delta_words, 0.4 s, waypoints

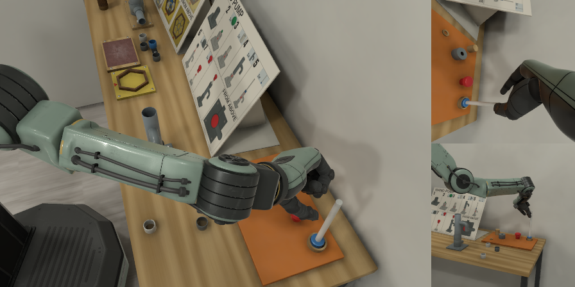R 183 565 318, 61 78 -16, 33 -6 94, 14, tips 20 33 149, 21 79 150, 8 52 90, -14 48 80. Base. Camera 745, 0 78 63, 100 0 0

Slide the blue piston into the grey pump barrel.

R right 16 down 4 near 3 tipaway 0 close 1t500501500i500500500m500500499r501500500 B500500500
